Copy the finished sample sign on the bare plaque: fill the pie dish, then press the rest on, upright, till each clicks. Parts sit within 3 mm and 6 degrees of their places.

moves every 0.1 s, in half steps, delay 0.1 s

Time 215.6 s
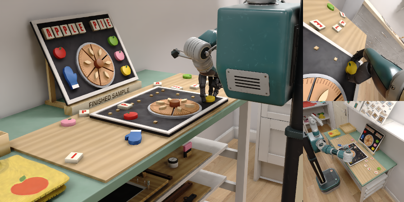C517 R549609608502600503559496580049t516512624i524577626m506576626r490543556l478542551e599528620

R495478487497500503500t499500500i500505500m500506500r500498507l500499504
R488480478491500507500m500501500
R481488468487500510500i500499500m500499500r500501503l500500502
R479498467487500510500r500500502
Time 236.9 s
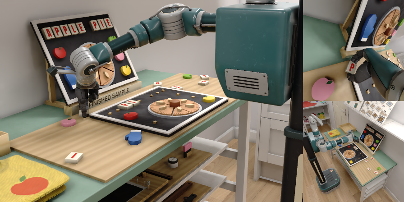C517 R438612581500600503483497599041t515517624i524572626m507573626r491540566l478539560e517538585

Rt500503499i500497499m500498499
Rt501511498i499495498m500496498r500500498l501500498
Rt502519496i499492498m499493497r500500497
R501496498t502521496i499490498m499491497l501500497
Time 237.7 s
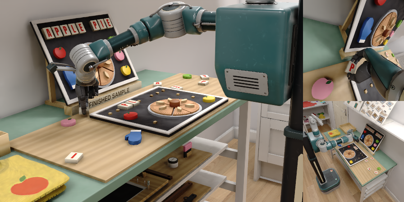C517 R438607581499600503483497598037t515519624i524571626m506571625r490540561l479539556e519534587

R551470502500460500500
R566482504501450498500r500501497l500501498
R573492502501444498500
R574496500499442497500
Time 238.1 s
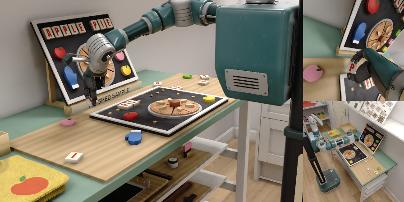C517 R449602582499600504455496589037t515519624i524570626m506571625r490541558l478541553e532527601

R574500499499442497500t501521495r500501498l500501498e586478558
R570502499498446499500
R553514498498460499500
R531522498498476499500r499502499
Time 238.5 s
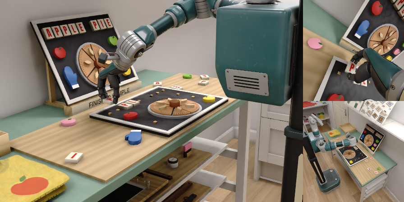C517 R464602583499600503424498565037t515519624i524570626m506571625r490542556l478542551e549524611

R512518496
R505510498501496498500
hold
R501500498500500500500
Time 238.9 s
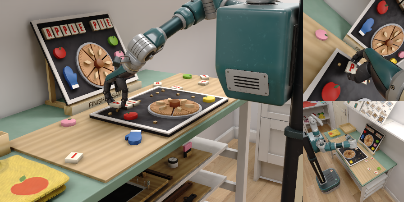C517 R467606583500600502419499558037t515519624i524570626m506571625r490543555l478542551e551525612

hold
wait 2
R502506496497500501500
R502512496496500500500
R502512496
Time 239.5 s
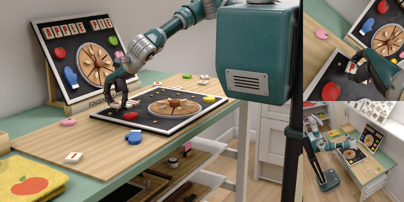C517 R467607583500600501419499559037t515519624i524570626m506571625r490543555l478542551e551526613

R501506498
R500506496
R501508498
R502510496
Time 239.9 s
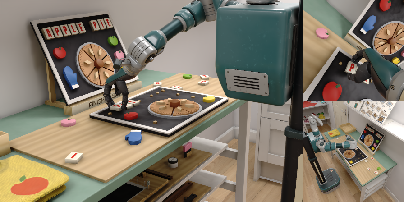C517 R467608583500600500419500559037t515519624i524570626m506571625r490543555l478542551e551527613

R501510498
R501508498
hold
hold
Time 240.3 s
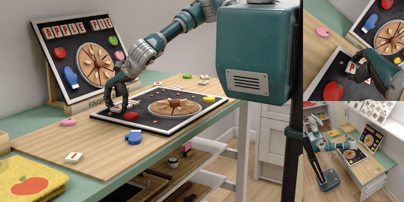C517 R467610583500600500419500559037t515519624i524570626m507571625r490543555l478542551e551528613

hold
Rm500491498
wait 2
R502500496503500503500t501511499i499494499m500496499
R502498496505500504500t499500500i499500500m499500500
R504498495t500499500i500501500m500501500
R504498495502500501500t500499500i500502500m500502500
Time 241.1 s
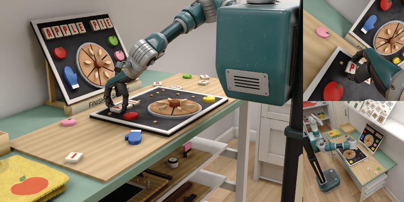C517 R467610582498600502419497559039t514517624i523571626m506571625r490543555l478542551e551528613

R504496495t500498500i500502500m500502500
R504494495t500497500i500502500m500502500
R502488496t500496500i500508500m500507500r500498504l500499503
R502480494t501498500i500508499
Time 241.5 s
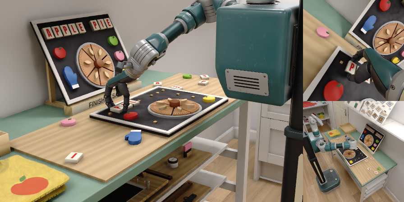C517 R467609582498600502419497559045t514515624i524575626m507575626r490543556l478542551e551528613

R508478490497500497500i500505500r500498507l501498506
R518482484495500491500i500501500m500501500r500500504l501499503
R527488477491500485500i500499500r500500504l500500503
R530496474489500485500l500500502
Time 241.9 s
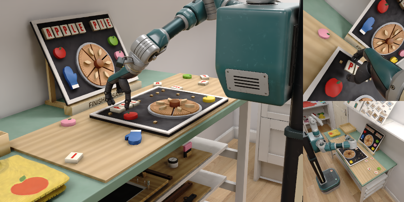C517 R470605580501600500419501559052t515513624i523581626m507580626r490541562l478540557e552525613

R522508483i500499500r500500502
R509516493r500500502
R502524496l501500501
R502530496r500499501
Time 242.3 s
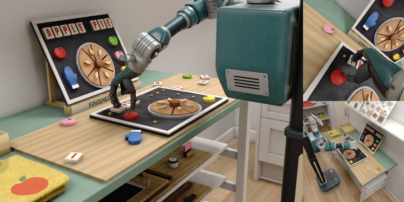C517 R474606577506600496419508559051t515513624i523579625m507580625r490541565l478540558e553525613

R502530496
R503524497498500495500m500502501l500499501
R504508495i501503501
R503490497498500495500m500504501
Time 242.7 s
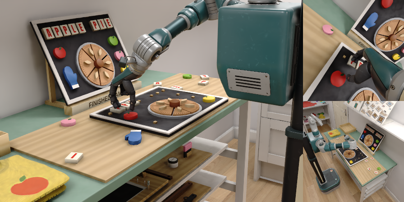C517 R473607578505600497419506559049t515513624i523577625m506578624r490540566l479539560e553526613

R488486508503500503500i501503501m500503501
R473490519509500510500i501502500
R471504518510500513500i500500499m500499500e489502495
R479516513509500510500i500499500e492512499
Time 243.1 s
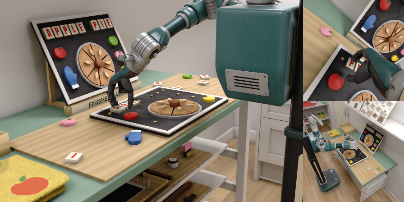C517 R470606580501600500419501559053t515513624i524581626m506581626r490540566l478539560e552526613

R489522506e492518499
R497526501e496518500
R501518498
hold
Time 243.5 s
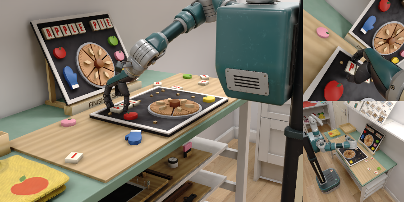C517 R467610582498600502419497559052t515513624i524580626m506580625r490540566l478539560e551528612

Rt500501500
hold
Rt500503500i500497500m500497500
R501502498t500505500i500494500m500495500
R501500498m500495500
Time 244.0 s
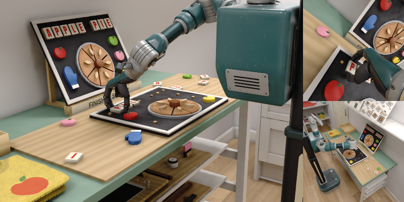C517 R467610582498600502419497559050t515514624i524578626m506578625r490540566l478539560e551528612

R501498498i500493500m500495500
Rt500505500i500493500m500495500
Rt500504500i500499499m500499500
Rt500504500
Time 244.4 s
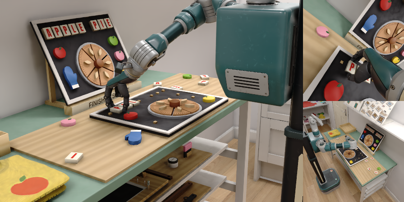C517 R467610582498600502419497559040t515518624i524573626m506573626r490540566l478539560e551528613

Rt500505500i499493499m500496499l501500499
Rt501515497i498486498m500489497r500501498l501501498
Rt502525493i498481496m500484495r500500497l501500497
R502496496t502527492i498482495r500500497l501500497
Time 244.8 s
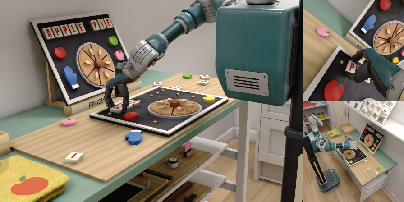C517 R467610582498600503419497559037t515520624i524572626m506572626r490540565l479539558e551528613

R502494496m499486495r500500497
R502492496r500500497l501500497
Rr500500497
R502492496r500500497l500500498
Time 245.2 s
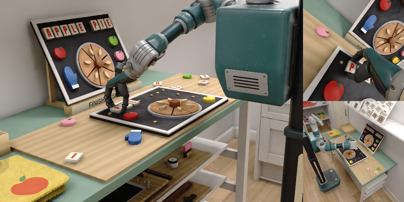C517 R467610582498600502419497559036t515521624i524572626m506572625r490540561l479539555e551528613

Rr500501497l500500498
hold
Rt501520495i498487497m500489496l500501499
R502494496t500507499i499495499m500496499r500500501l500500501
